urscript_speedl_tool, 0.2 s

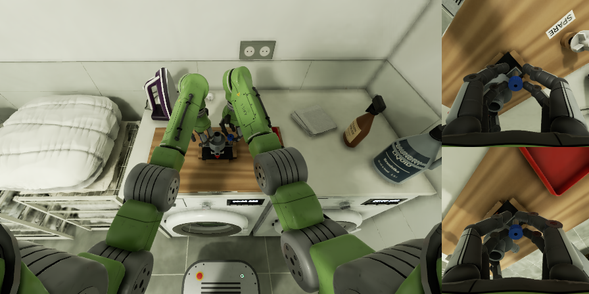R 52 617 505, 0 100 -1, 74 -1 -67, 4, tips 18 -13 143, 18 7 142, -18 20 146, -18 -19 146. L -82 615 475, 0 100 0, -74 0 67, 21, tips 18 19 146, 18 -18 146, -18 -20 147, -18 22 147. Base. Head 0 54. Camera 743, 0 82 58, 100 0 0

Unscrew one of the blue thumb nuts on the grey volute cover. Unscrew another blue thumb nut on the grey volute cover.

speedl(in_tool([-0.003, 0.007, 0.001, 0.01, 0.01, 0.50]), a=5) # right
rq_move(212) # right
set_thumb([0.000, -0.040, 0.012]) # right
set_index([0.000, 0.051, 0.015]) # right
set_middle([0.000, 0.052, 0.015]) # right
set_ring([0.000, -0.055, 0.015]) # right
speedl(in_tool([-0.001, 0.009, 0.000, 0.00, 0.00, 0.51]), a=5) # left
rq_move(196) # left
set_thumb([0.000, 0.000, 0.000]) # left
set_index([0.000, -0.005, 0.000]) # left
set_middle([0.000, -0.009, 0.002]) # left
set_ring([0.000, 0.007, -0.001]) # left
set_base([0.000, 0.000, 0.00])
set_head([0.00, 0.00])
